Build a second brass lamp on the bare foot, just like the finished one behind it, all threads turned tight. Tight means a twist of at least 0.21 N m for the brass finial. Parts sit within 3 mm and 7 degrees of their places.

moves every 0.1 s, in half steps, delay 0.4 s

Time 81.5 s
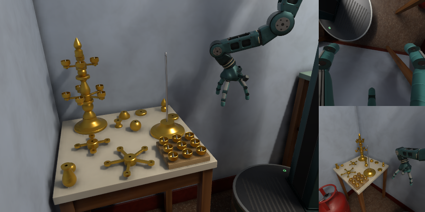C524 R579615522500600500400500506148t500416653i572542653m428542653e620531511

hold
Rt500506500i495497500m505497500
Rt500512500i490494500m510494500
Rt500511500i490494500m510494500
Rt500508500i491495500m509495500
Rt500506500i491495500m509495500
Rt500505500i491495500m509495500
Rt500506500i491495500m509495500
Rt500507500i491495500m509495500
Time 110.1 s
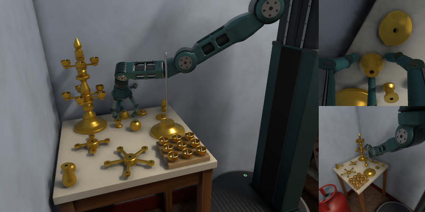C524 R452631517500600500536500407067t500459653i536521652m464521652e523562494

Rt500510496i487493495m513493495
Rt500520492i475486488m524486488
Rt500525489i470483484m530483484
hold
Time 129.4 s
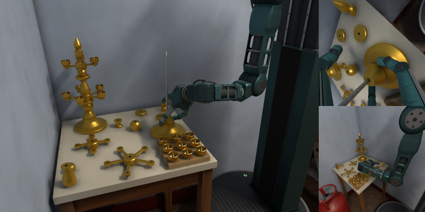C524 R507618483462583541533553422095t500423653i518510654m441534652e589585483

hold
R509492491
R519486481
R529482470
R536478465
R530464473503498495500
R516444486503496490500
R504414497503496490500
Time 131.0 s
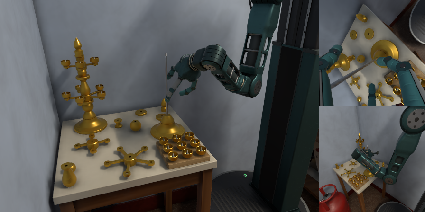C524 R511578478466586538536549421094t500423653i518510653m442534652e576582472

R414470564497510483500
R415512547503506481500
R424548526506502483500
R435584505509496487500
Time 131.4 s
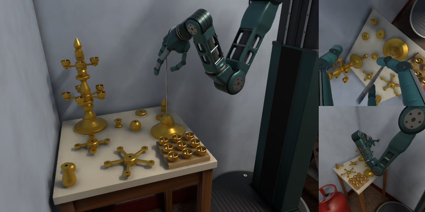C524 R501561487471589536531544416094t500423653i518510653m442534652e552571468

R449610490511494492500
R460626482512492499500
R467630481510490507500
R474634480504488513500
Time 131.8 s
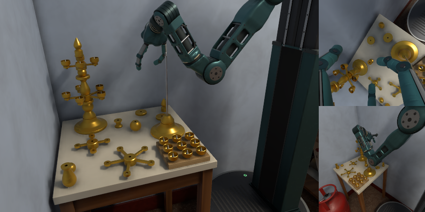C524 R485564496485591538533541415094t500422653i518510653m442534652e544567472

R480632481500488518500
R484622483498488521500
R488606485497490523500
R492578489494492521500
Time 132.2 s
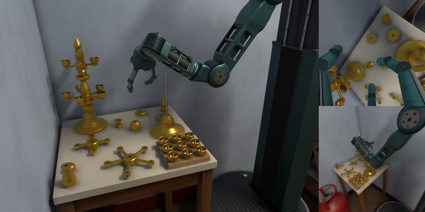C524 R476589494483588544537547420094t500422653i518510653m442534652e552572473

R495550493494494517500
R497524496
hold
R500502500
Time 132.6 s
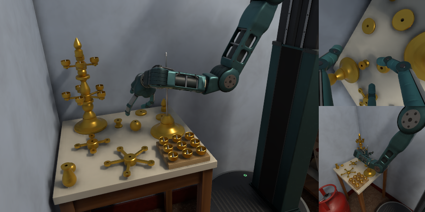C524 R472612491468585541536552422094t500422653i518510653m442534652e560577475

hold
R502504501
R502514501
R502530501
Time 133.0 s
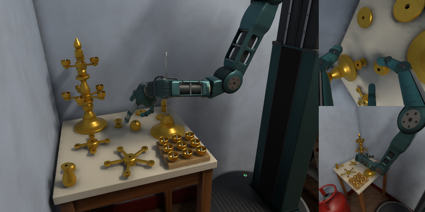C524 R471616490462584539534552422094t500422653i518510653m442534652e562578476

R500540500
R500544500500498500500
R500534500
R502522501
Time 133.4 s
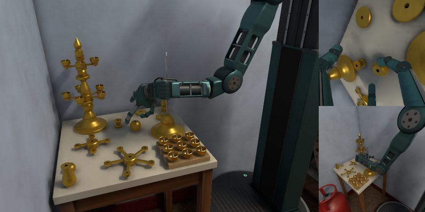C524 R472620490462584539534552422094t500422653i518510653m442534652e562578476

R500510500
hold
hold
hold
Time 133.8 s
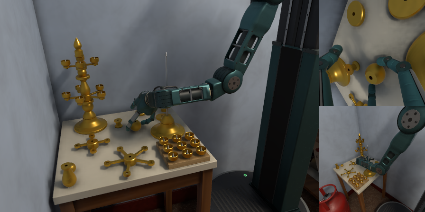C524 R472627490462584539535552422094t500422653i518510653m442534652e562578476

Ri493496501m516491501
hold
Ri492495499m516491500
Ri492495497m515491499
Ri488493495m516491498
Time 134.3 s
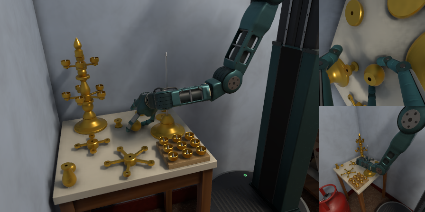C524 R472627490462584538535552422090t500422653i517510653m445532653e562578476

hold
Rm515491498
Rm516491498
Ri490494495
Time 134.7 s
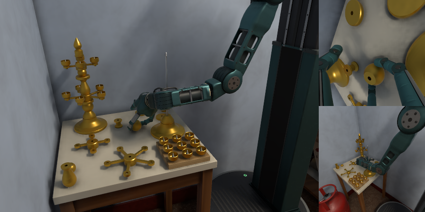C524 R472627490462584538535552422079t500422653i512507654m456525654e562578476

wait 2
R500492500
R500486500
R500482500
R502482501
R500486500
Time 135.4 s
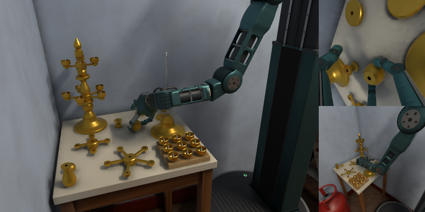C524 R472627490462584538535552422078t500422653i512507655m456525654e562578476

hold
R500498500
hold
R500494500
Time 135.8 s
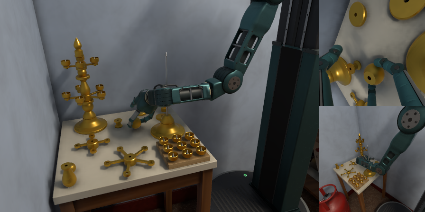C524 R472624490462584539535552422078t500422653i512507655m456525654e562578476

R499476502499506502500
R497452505499510502500
R495418509500516500500
R498390513500520500500
R500374513500520500500
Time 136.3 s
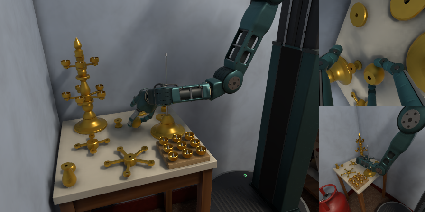C524 R472621491462584539533552421078t500422653i512507655m456525654e562578476

R503372515501516498500
R511372514501514498500
R518372514500512500500
R528376512500508500500
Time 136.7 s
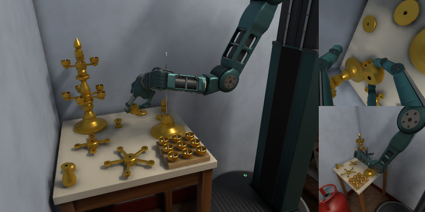C524 R471599493468584544523552418078t500422653i512507655m456525654e556575474

R537376512
R549382509502498501500
R561386504502494501500
R572396496501490498500
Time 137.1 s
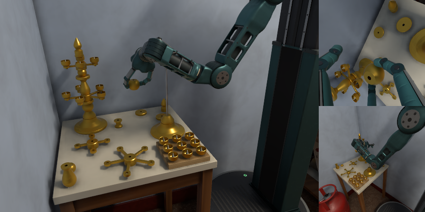C524 R475576496471584546518552416078t500422653i512507655m456525654e549570472

R578404488501486498500
R581420478503480499500
R576438474502478501500
R558462474501480498500
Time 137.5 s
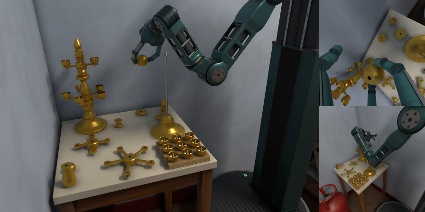C524 R489550496469584544522552417078t500422653i512507655m456525654e545567469

R540478480501486498500
R518490487
R505496496500498500500
hold
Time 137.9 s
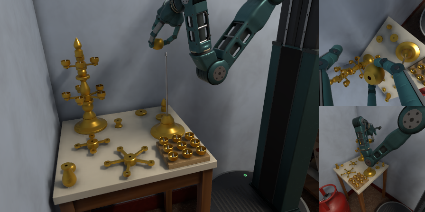C524 R502539492463584540532552421078t500422653i512507655m456525654e544564462

R500500500
R502500496
R506502483
R509504469
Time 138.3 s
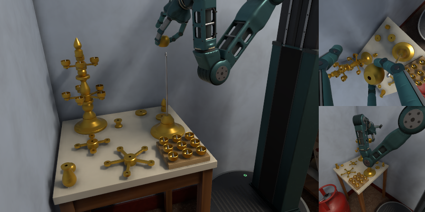C524 R504538490462584539535552422078t500422653i512507655m456525654e545564460

R510508463
R508512466
R506514480499500497500
R502516492
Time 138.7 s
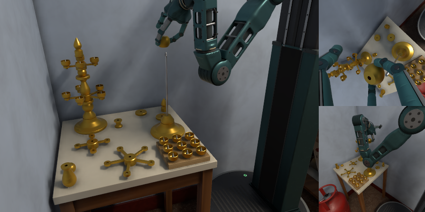C524 R505539487462584539535553422078t500422653i512507655m456525654e546564458

R500514500
R500512500
R500506500499500502500
hold
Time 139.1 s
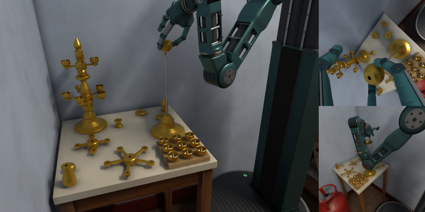C524 R506542482463584539536552422078t500422653i512507655m456525654e550566457

hold
R502518501
R502540501
R502566501
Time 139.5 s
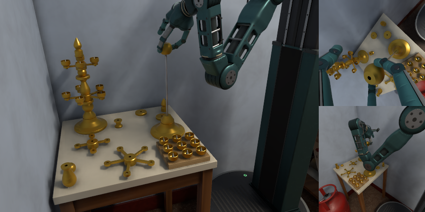C524 R506544482462584539535552422078t500422653i512507655m456525654e551567458

R500582500
R500594500
R500594500
R502594501
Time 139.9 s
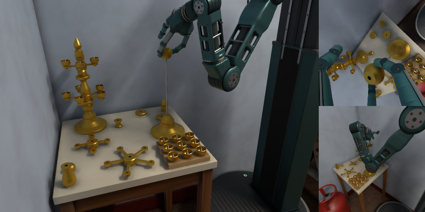C524 R506551482462584539535552422078t500422653i512507655m456525654e557572461

R502594501
R501594498
R501594498
R500594500
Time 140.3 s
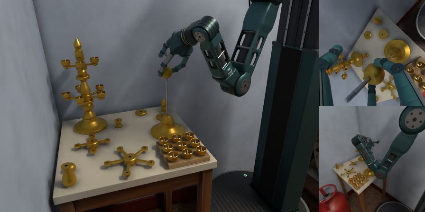C524 R506574483462584539535552422078t500422653i512507655m456525654e571580471

R500592500
R502580501
R503566499
R500544500
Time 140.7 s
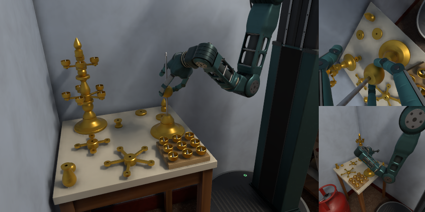C524 R506591482462584539535552422078t500422653i512507655m456525654e582584478

R500526500
R500512500
hold
hold
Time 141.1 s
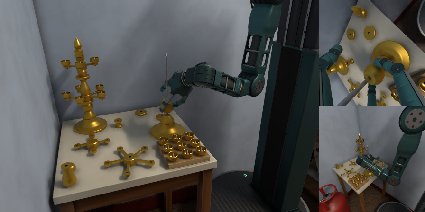C524 R506606483462584539535552422078t500422653i512507655m456525654e587585482

Ri506504500m490506500
Rm484509499
Ri507504499m484509498
Ri505503500m492504499
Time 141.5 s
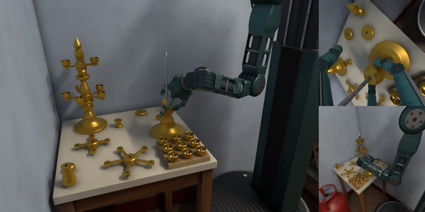C524 R506607483462584539535552422078t500422653i512507655m456525654e587585482

Ri502501499m502499500
Rm505497500
Rm505497500
Ri500500499
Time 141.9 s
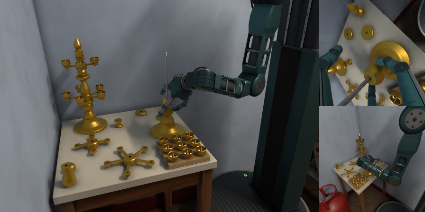C524 R506607483462584539535552422095t500422653i518511654m441534653e587585482

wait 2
R505494494
R514486485
R527482473
R535482466
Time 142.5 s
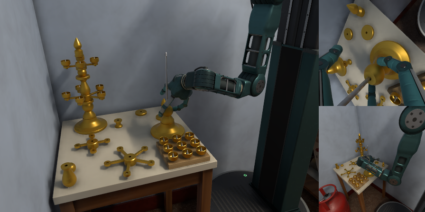C524 R506607483462584539535552422091t500422653i519511652m446531653e587585482

R533484474493500496500
R527486491486498493500
R529486510475496487500
R535484529467496485500
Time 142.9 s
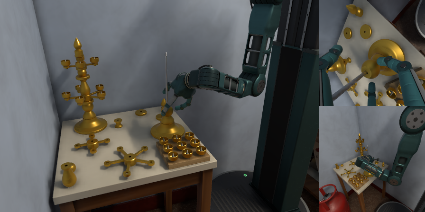C524 R511604478462584539535552422091t500422653i519511652m446531653e588585481

R540482550465500484500
R541484566469506486500
R526492572474516489500
R506498573478524491500
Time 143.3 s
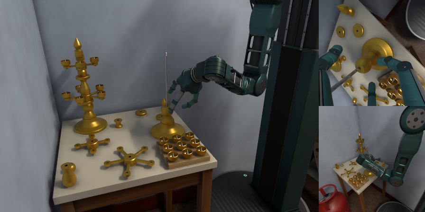C524 R517601478468592524540536416091t500422653i519511652m446531653e590585484

R480508570481532493500
R457514570482536495500
R432520571480540494500
R413524573481544493500
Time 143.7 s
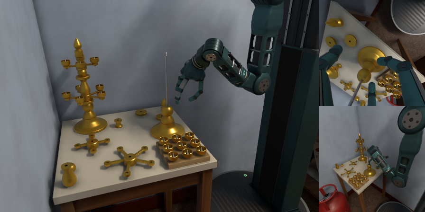C524 R523599492477597507534514407091t500422653i519511652m446531653e593585487

R400526568482544491500
R395528561486544488500
R395524552491542487500
R397522544497538485500
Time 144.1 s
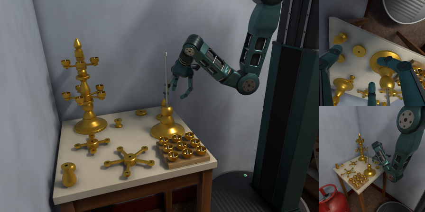C524 R511603506482598498507499400091t500423653i519511652m446531653e577583488

R405516537501536485500
R415512531505532487500
R430506523506526488500
R446504517506520492500
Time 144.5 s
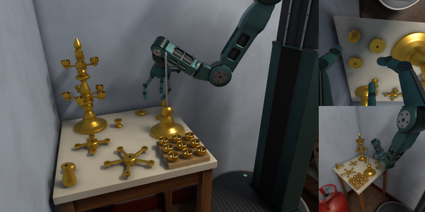C524 R490609518491599494477492403091t500422653i519511652m446531653e552573494

R463500510506512496500
R478500507505508498500
R489500503
hold
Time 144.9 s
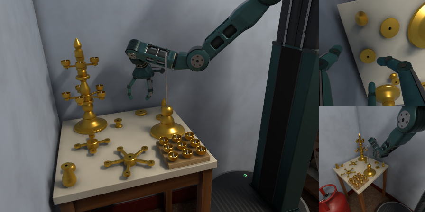C524 R474611524500600498456498410091t500422653i519511652m446531653e533558498

hold
hold
R501504498
R501516498e501518498
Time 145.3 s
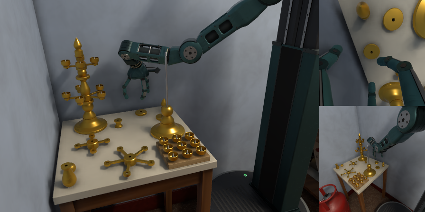C524 R472610525500600500454500411091t500422653i519511652m446531653e529553498

R500534500e500536500
R500548500e500548500
R500552500e500546500
R500552500e500544500
R500542500e500544500
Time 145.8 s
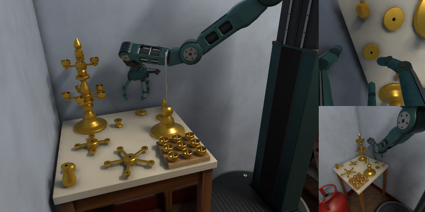C524 R472614525500600500454500411091t500422653i519511652m446531653e529557498

R500526500e500538500
hold
hold
hold
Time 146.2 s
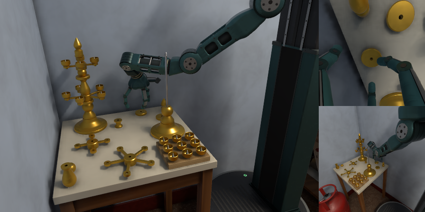C524 R472625525500600500454500411091t500422653i519511652m446531653e529566498

hold
hold
Rt500516500i518511500m504498500
Rt500521500m508495500
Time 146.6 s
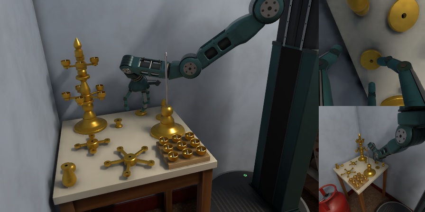C524 R472626525500600500454500411091t500422653i519511652m446531653e529569498

Rt500520500m510494500
Rt500515500m510494500
Rt500511500m510495500
Rt500511500m504498500
Rt500505500m504498500
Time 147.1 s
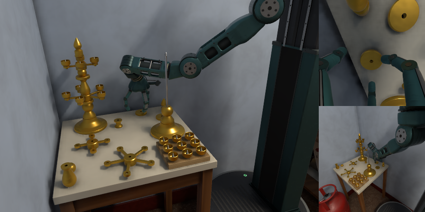C524 R472626525500600500454500411087t500440653i533519653m452528653e529569498

Rt500502499i498499499m503498499
Rt500501500i501500500m502499500
Ri501500500
Rt500501500
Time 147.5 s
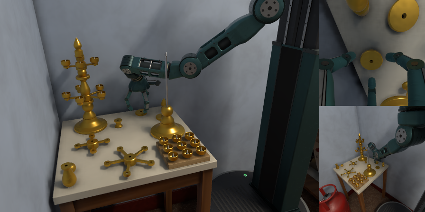C524 R472626525500600500454500411072t500455653i537521653m461523653e529569498

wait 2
R500512500
R499524502
R501528503
R500520500
R500512500
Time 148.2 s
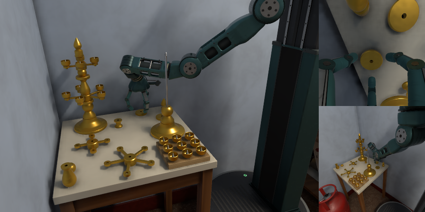C524 R472626525500600500454500411069t500457653i537521652m463521653e529569498

hold
hold
Rt500503500i498499500m503498500
Rt500509500i493496500m508496500
